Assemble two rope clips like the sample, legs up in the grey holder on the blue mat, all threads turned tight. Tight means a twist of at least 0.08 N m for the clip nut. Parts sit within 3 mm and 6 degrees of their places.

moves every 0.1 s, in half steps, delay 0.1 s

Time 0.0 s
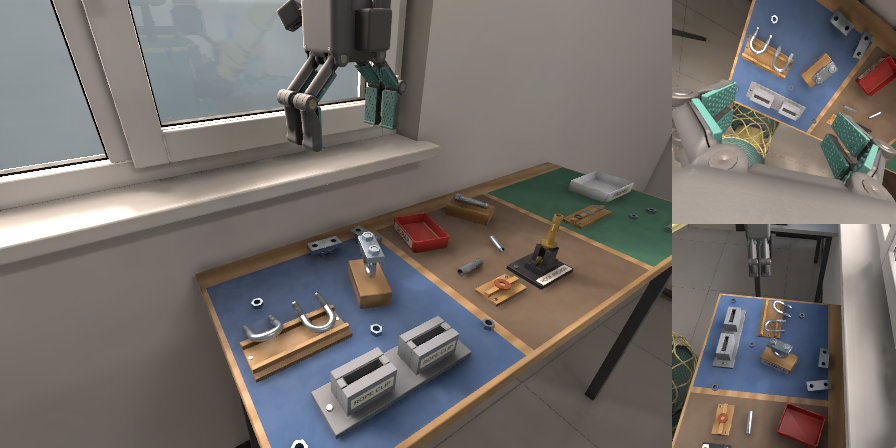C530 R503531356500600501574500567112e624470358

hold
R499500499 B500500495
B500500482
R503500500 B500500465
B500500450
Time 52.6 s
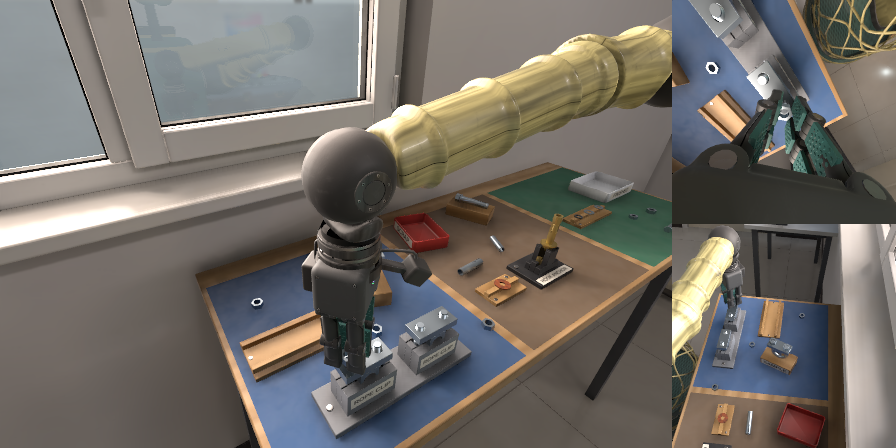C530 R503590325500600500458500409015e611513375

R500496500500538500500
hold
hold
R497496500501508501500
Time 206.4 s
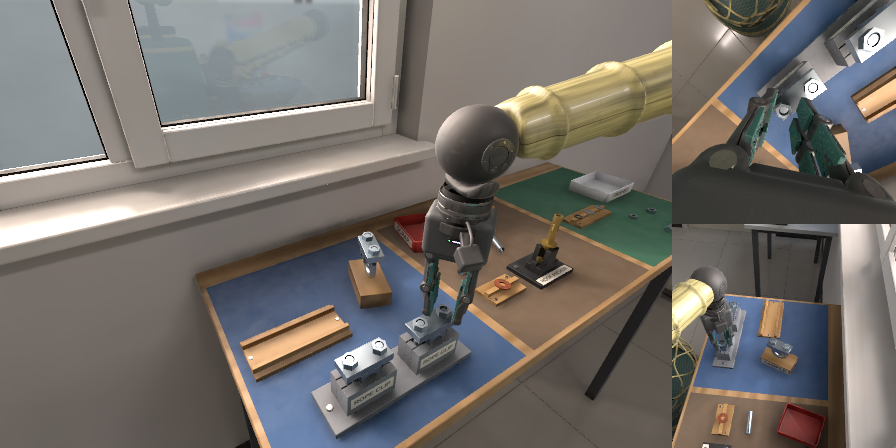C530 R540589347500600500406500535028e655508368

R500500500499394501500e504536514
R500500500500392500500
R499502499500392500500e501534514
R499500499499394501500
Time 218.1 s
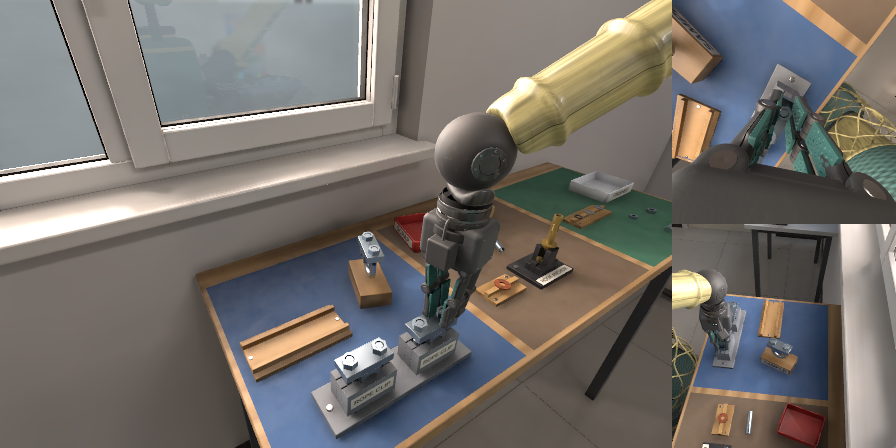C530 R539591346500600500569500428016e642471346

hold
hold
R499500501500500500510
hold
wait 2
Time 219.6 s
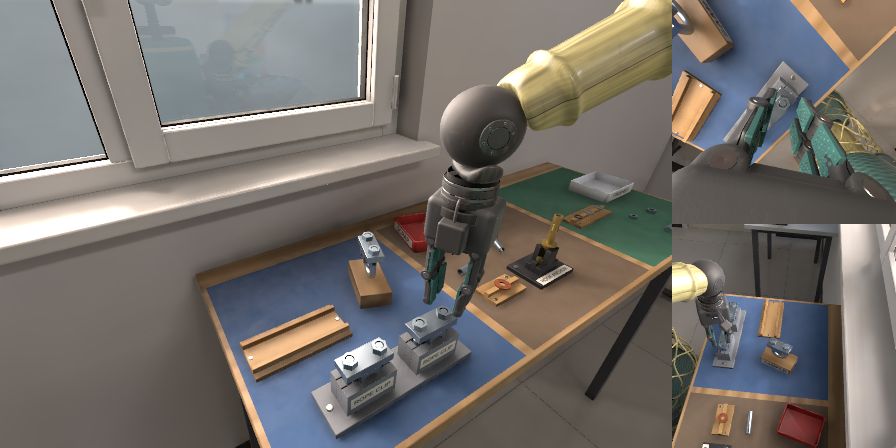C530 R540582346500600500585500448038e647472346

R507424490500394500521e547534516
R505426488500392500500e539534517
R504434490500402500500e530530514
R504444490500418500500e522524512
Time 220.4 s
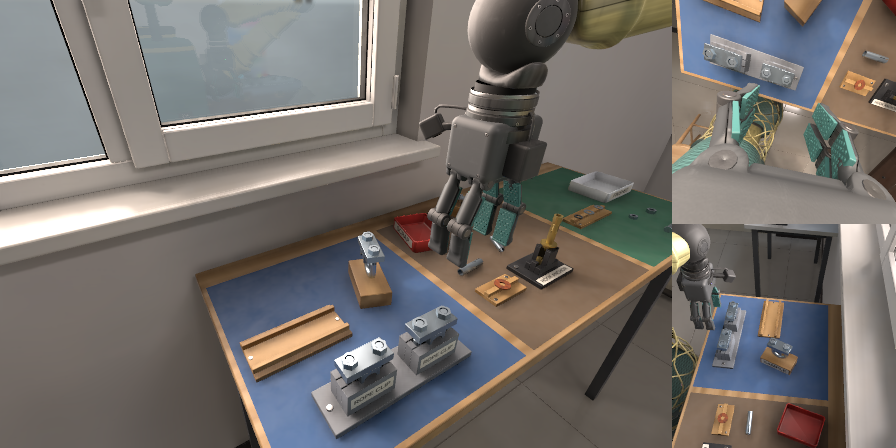C530 R542559342500600500584500554070e660482350

hold
hold
hold
hold
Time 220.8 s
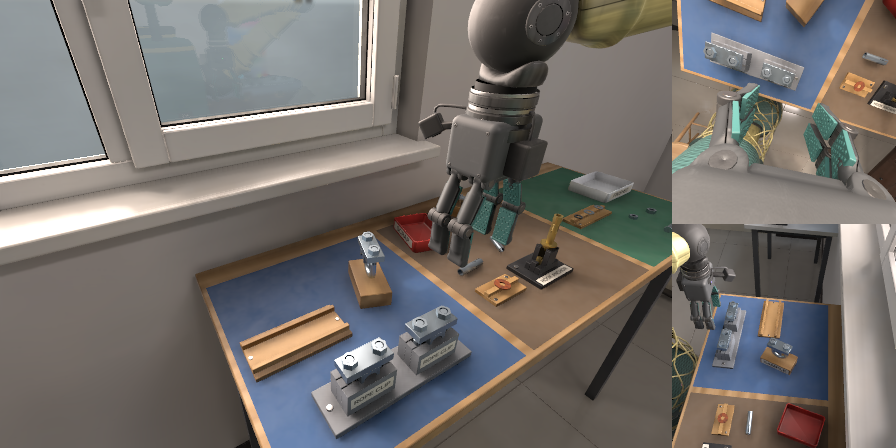C530 R542559342500600500583500555070e660482350

hold
hold
hold
hold
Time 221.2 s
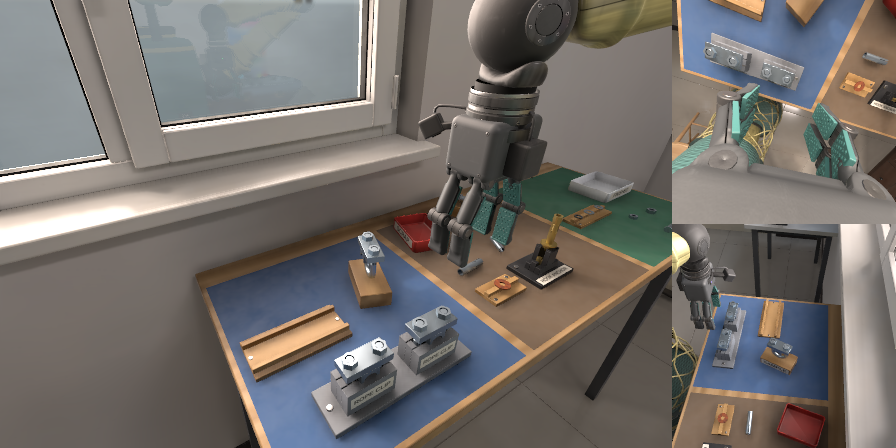C530 R542559342500600500584500555070e660482350

hold
hold
hold
hold
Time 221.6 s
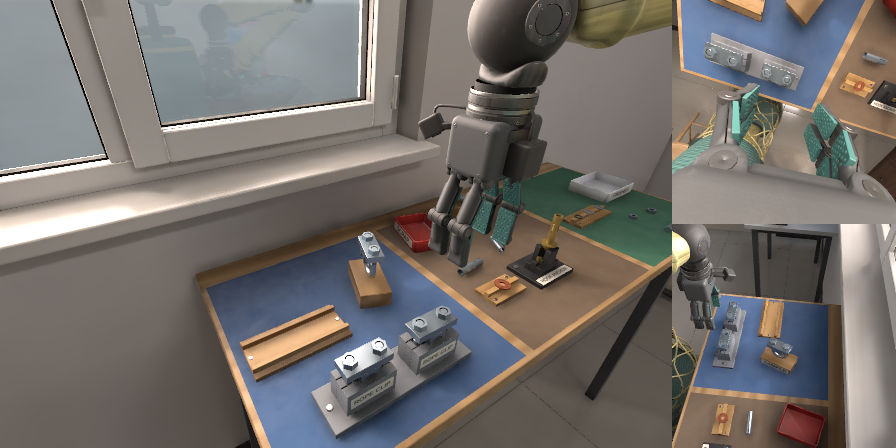C530 R542559342500600500584500555070e660482350

done
